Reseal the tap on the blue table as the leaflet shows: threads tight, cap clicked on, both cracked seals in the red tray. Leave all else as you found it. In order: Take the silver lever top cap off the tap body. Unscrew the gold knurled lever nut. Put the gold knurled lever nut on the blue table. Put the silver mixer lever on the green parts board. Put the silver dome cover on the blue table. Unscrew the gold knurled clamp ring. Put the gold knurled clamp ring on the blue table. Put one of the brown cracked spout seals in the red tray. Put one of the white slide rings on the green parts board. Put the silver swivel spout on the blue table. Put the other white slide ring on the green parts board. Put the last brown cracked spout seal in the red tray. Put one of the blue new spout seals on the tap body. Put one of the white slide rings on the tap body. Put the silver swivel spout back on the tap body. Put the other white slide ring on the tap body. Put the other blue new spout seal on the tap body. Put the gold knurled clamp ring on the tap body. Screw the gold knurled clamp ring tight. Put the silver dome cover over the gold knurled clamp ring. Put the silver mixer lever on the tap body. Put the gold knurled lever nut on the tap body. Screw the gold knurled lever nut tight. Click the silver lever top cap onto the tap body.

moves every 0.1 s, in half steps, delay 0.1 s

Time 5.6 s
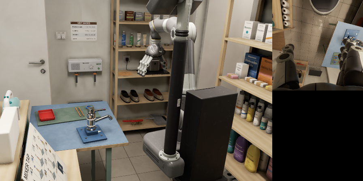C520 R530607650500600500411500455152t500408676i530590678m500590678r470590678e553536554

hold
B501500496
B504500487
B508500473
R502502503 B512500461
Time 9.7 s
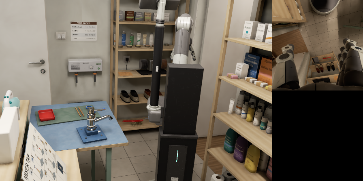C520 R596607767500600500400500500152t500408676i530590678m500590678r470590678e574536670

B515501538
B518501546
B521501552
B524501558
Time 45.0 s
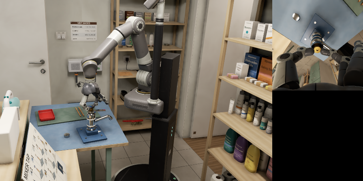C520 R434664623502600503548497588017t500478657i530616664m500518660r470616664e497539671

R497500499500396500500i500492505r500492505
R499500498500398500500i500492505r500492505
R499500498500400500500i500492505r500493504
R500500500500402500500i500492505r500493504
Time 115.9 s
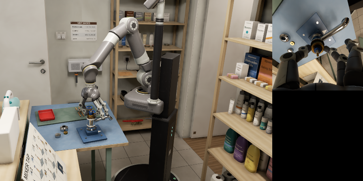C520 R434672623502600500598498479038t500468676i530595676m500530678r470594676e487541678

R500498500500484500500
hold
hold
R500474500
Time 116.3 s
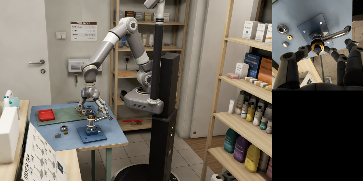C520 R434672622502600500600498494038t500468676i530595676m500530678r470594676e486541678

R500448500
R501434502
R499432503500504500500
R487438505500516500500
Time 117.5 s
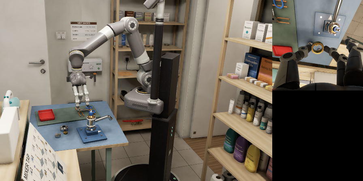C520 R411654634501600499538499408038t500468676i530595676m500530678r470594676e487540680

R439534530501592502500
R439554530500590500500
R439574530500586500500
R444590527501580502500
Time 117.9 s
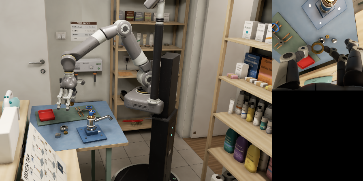C520 R397663640501600499468500405038t500468676i530595676m500530678r470594676e477545677

R453596522501576502500
R458596519501572502500
R459590521499568503500e450550468
R468570516499552503500
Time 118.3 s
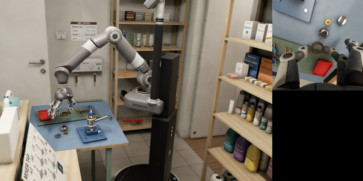C520 R386685645501600500421501439038t500468676i530595676m500530678r470594676e463556671

R481548511499534503500
R491522505499518503500
R498506501
hold
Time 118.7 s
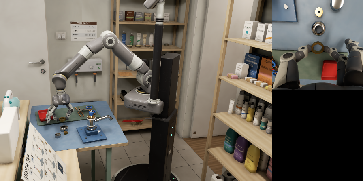C520 R381694648500600500409500460038t500468676i530595676m500530678r470594676e456563667

hold
hold
hold
R501522502
R501544502
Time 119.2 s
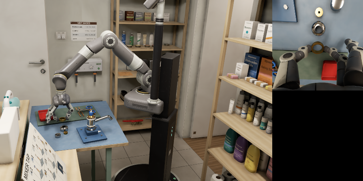C520 R382694647500600500409500459038t500468676i530595676m500530678r470594676e457563667

R501548502
R500538500
R501522502
hold
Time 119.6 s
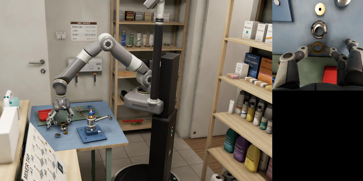C520 R382703648500600500409500459038t500468676i530595676m500530678r470594676e453567666

hold
hold
hold
Rt500503500i500501500m500494499r500502499
Rt500486506i500509496m500509504r500510495
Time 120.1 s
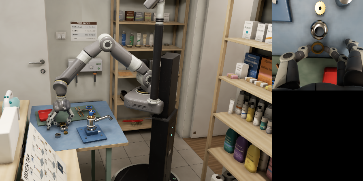C520 R382704648500600500409500459038t500468676i530595676m500529678r470594676e452568666

Rt500463506i500520489m500535505r500517491
Rt500448501i500523486m500547502r500522487
Rt500450497i500521485m500545498r500517489
Rt500467494m500532496r500514489
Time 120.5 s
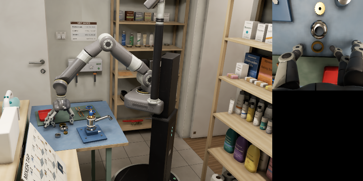C520 R382703648499600500409499459107t500432682i530616664m500563684r470613666e453567666

Rm500519495r500509493
Rt500489496m500512497r500506495
Rt500494497m500507498
R500484500t500497498
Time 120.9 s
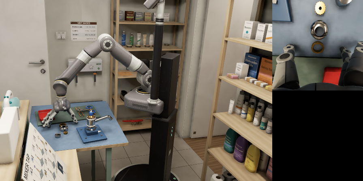C520 R382704648500600500409500459152t500407676i530624658m500590678r470625657e452568666

R500456500t500501500
R510428494500510500500t500510500m500491500
R529412486500528500500t500513500m500487500
R541404479500538500500t500512500
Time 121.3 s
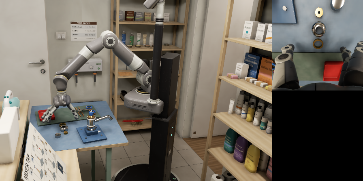C520 R383693647499600500406499465151t500411676i530624658m500586679r470625657e457563667

R544398480501542497500t500510499m500489499
R546398479501544497500t500508500m500489500
R549402477501546497500t500507500m500488500
R560412473501552497500t500506500m500488500
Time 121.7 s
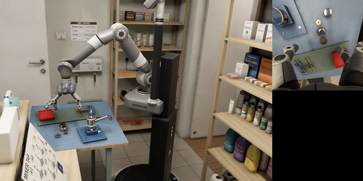C520 R393670642499600500400499497124t500424676i530624658m500571678r470625657e473551667

R573424466501562497500t500507500m500488500
R583448460501568497500t500507500m500488500
R585472459502570499500t500508500m500488500
R585488459502570499500t500509500m500488500
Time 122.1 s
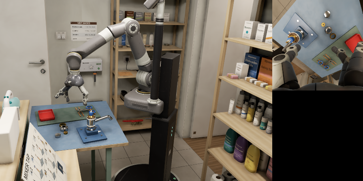C520 R410656634499600499411500545102t500431676i530624658m500557678r470625657e489542669

R585498459501570497500t500509500m500488495
R585502459501568497500t500509499m500488489
R573502466499556498500t500510500m500494493
R552502475499540498500t500510500m500496493
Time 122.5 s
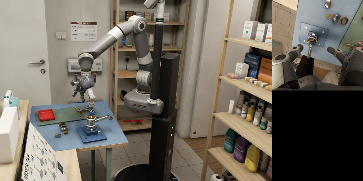C520 R429655625500600500446500584077t500440676i530624658m500541671r470625657e501538671

R529502486499524498500t500510500
Rt500511493
Rt500512488
Rt500505498m500497499r500499501
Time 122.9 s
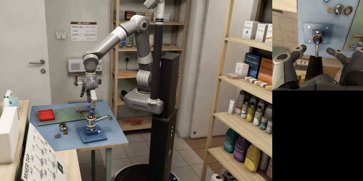C520 R434655623500600500460500591062t500453673i530624658m500538667r470625657e504537673

Rt500499501m500500499r500500499
R500518500t500502496r500500499
R501542502t500502498m500498499r500499500
R501564502t500501497m500501500r500501500e485512465
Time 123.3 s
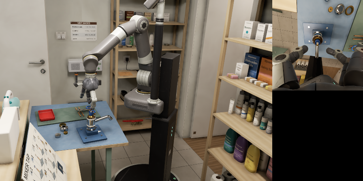C520 R434658623500600500459500591057t500458669i530624658m500538666r470624657e503537672

R500576500t500500497e478516457
R502568499
R498550501t500501496m500498497
R501530502t500503497m500499499
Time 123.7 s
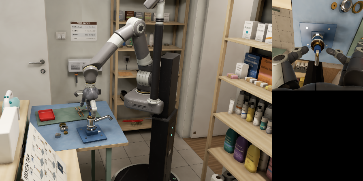C520 R434673623501600500459500591056t500459665i530624658m500538665r470625657e499540664

R503516501t500503500i500498501m500496499r500498502
R500508500t500502497i500501499m500496496r500501499
R500504500t500503495r500501499
R500502500t500503495
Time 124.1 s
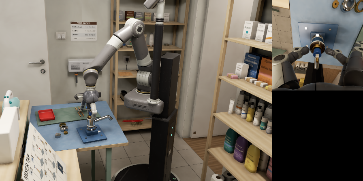C520 R434677623500600500459500591048t500462662i530621661m500533662r470623658e497542661

Rt500500498m500500499
R500502500t500501500i500501499m500497499r500499500
R500504500t500502500i500502498m500498500r500502498
Rt500504500m500495500r500502498
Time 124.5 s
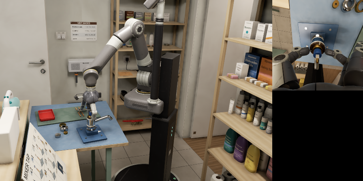C520 R434678623500600500459500591044t500464658i530622659m500531660r470621660e496542661

Rm500499501
R501500502
Rt500504499i500502498m500497499r500502498
Ri500498502m500495498r500498501
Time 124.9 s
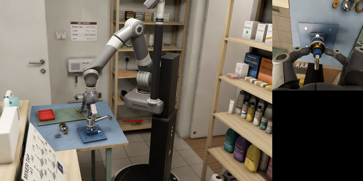C520 R434678623500600500459500591042t500466658i530622660m500531661r470621660e496542661

Rt500504499i500496503r500496503
Ri500495504r500496503
Ri500496503r500499501
Ri500494504r500501499
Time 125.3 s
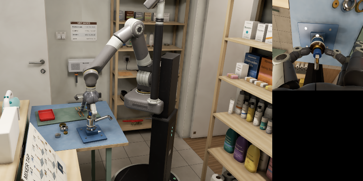C520 R434678623500600500459500591042t500466658i530617664m500531661r470613667e496542661

hold
R500500500i500495504r500501499
R500482500i500494504r500497502
R500458500i500496503r500496503
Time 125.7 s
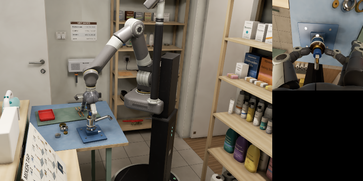C520 R434677623500600500459500591042t500466659i530612667m500531661r470614666e496542661

R500442500i500501499
R500436500i500501499
R500436500
R498436501
